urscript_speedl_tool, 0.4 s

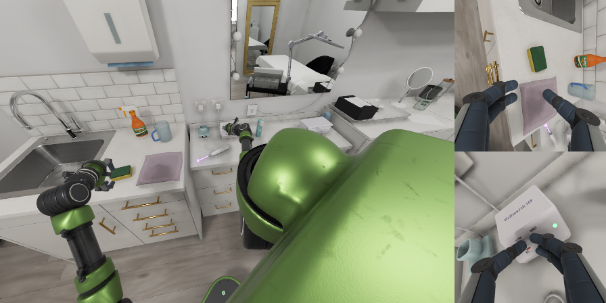R 13 668 924, -13 67 73, 91 37 -17, 8, tips 0 -14 144, 12 8 144, -12 15 146. L -474 502 386, -27 80 53, 3 -55 84, 40, tips 0 29 145, 12 -28 147, -12 -28 147. Camera 739, 0 69 73, 100 0 0

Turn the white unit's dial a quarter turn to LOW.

speedl(in_tool([0.001, 0.002, 0.000, 0.01, 0.00, 1.32]), a=5) # right
rq_move(255) # right
set_thumb([0.000, 0.000, 0.000]) # right
set_index([0.000, 0.000, 0.000]) # right
set_middle([0.000, -0.001, -0.003]) # right
speedl(in_tool([0.000, -0.001, -0.001, 0.00, 0.00, 0.00]), a=5) # left
rq_move(174) # left
set_thumb([0.000, 0.000, 0.000]) # left
set_index([0.000, 0.000, 0.000]) # left
set_middle([0.000, 0.000, 0.000]) # left
